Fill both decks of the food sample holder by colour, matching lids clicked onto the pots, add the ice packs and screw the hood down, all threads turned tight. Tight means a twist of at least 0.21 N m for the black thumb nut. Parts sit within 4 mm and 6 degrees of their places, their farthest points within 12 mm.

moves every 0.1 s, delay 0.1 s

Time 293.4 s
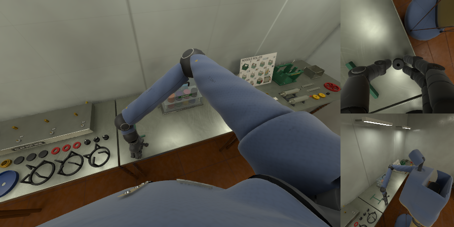C555 R444721318500600500478500402025t500476677i515523678m485524678e524581366 E498554

Rt500502500i500495500m500495500
Rt500500499i500495500m500500499
Ri500495500
Ri500495500
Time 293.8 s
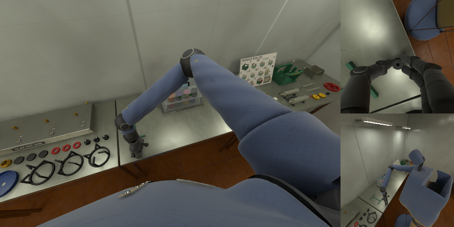C555 R444721318500600500478500402021t500477677i515518678m485522678e524581366 E498554

Rt500504499i500498499m500497499
Rt500509498i500496498m500493499
Rt500508498m500494499
R500498500t500508498i500495498m500494499
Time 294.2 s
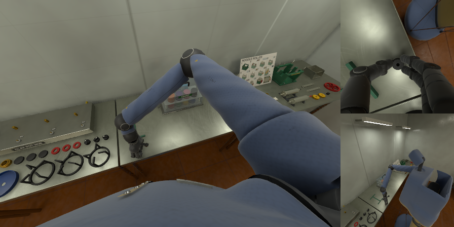C555 R444721318500600500478500402018t500479676i515517678m485521678e524581366 E498554

R501488502500497500500t500508497i500493497m500493498
R502477507500493500500t500509497m500492498
R507470519500487500500t500510496i500492497m500491497
R511467530500480500500
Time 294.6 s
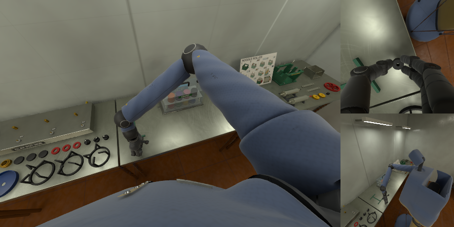C555 R445717320500600500483500401017t500479676i515516678m485521678e525577367 E498554

R514467538500476500500t500511496i500492497e521456508
R515470541500474500500t500512496i500491497m500490497
R515472542500471500500t500513495i500490496m500489496
R515473542500470500500
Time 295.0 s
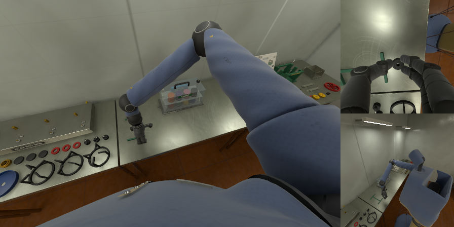C555 R451701338500600500523500403017t500479676i515516678m485521678e534558371 E498554

R515474542500469500500
R515475542500467500500e516462499
R516475544501466500500
R515475543501466500500
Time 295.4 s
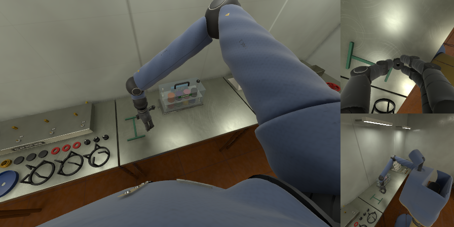C555 R458691357500600499565500424017t500479676i515516678m485521678e543541371 E498554

R516476543500465500500
R516476544500465499500e509467495
R516477544501465500500e505468494
R515477544501465500500e507473494
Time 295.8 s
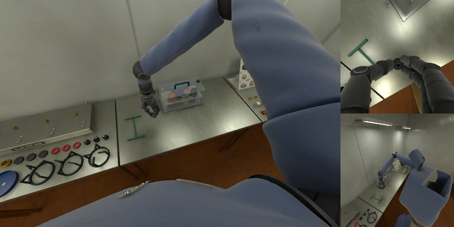C555 R465681376500600500594500467017t500479676i515516678m485521678e548527369 E498554

R516477544500465500500e517491498
R516478544500466500500e525505502
R517479545501467500500e524509503
R517480544501469500500e515504501
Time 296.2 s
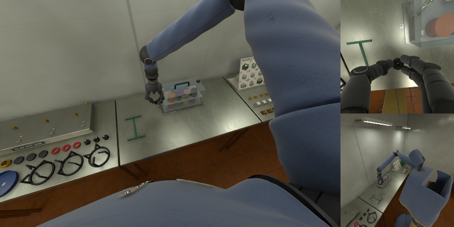C555 R472672394500600499599500512017t500479676i515516678m485521678e556520368 E498554

R516481544501470499500e510502500
R516481545501472499500e507502500
R516484545500475500500
R516489543500478500500
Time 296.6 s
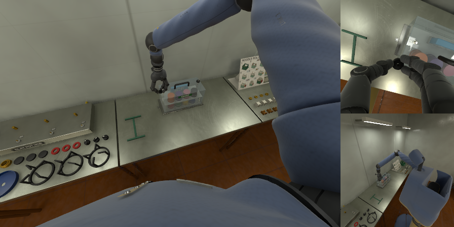C555 R479664413500600500584500554017t500479676i515516678m485521678e561520368 E498554

R511498532501484499500
R506505520501489500500
R502505508501494500500
R501501501
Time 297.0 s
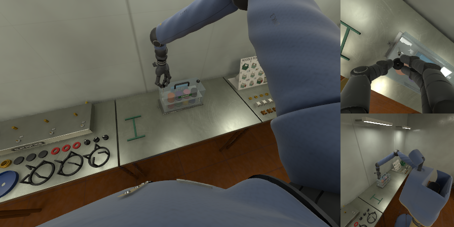C555 R485664429500600499567501574017t500479676i515516678m485521678e558520368 E498554

hold
R499498498
hold
hold
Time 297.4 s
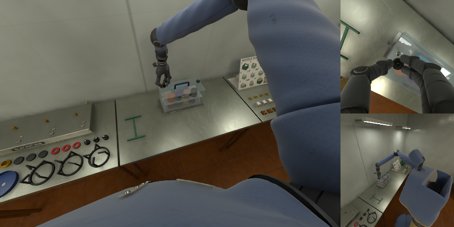C555 R485664429500600500566500575017t500479676i515516678m485521678e558520368 E498554

R495504503
R491509505
R491510504
R494508502
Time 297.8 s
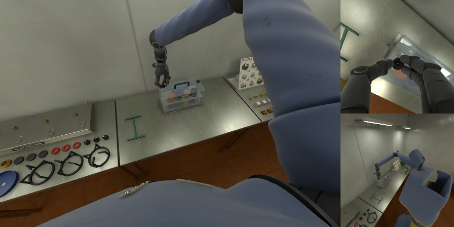C555 R483667430500600500566500575017t500479676i515516678m485521678e556522369 E498554

R497507500i500491497m500488496
R499508499
R500508499
R499508499
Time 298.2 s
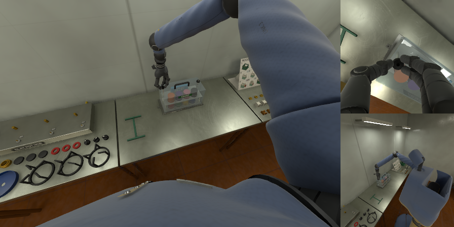C555 R482671431500600500566500575017t500479676i515516678m485521678e554525369 E498554

R499505499
hold
hold
R499499499500523500500m500488496
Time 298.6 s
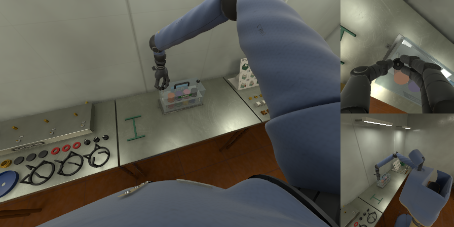C555 R482673431500600500566500575016t500479676i515516678m485520677e554527370 E498554

R500498500500545500500i500490496
R500499500500553500500
R500499499500554500500
R500499498500553500500
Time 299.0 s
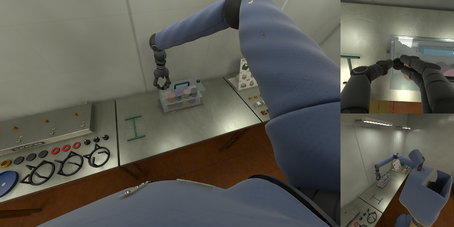C555 R482672431500600500598500521016t500479676i515516677m485520677e558533371 E498554

R500499498500552500500
R501499498500552500500
R501499497500551500500
R500499497500551500500e504519501
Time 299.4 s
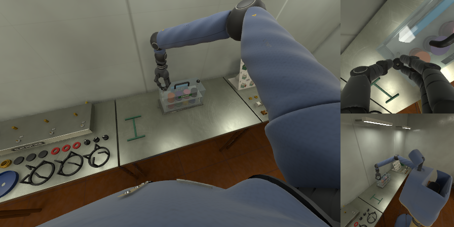C555 R483672432500600500584500445016t500479676i515515677m485520677e564543371 E498554

R500499497500552500500t500514495i500492497
R500499496500551500500
R500499496499550499500
R499499496499549499500
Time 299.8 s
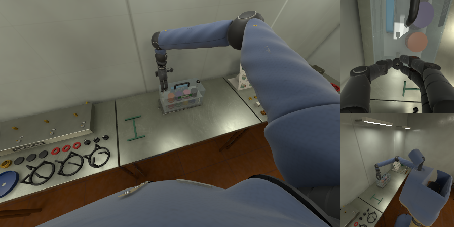C555 R483673431499600500522501402016t500478677i515515677m485519677e568552372 E498554

R499499496500549500500
R499499496500549500500
R499499496500549500500e499515500
R498499496500549500500
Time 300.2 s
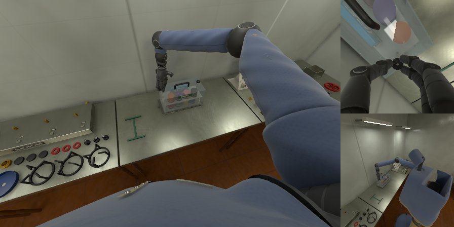C555 R483673431499600500450500413016t500478677i515515677m485519677e570560371 E498554

R498499496500549500500
R498499496499549500500
R497499497499549500500
R497499497500550500500
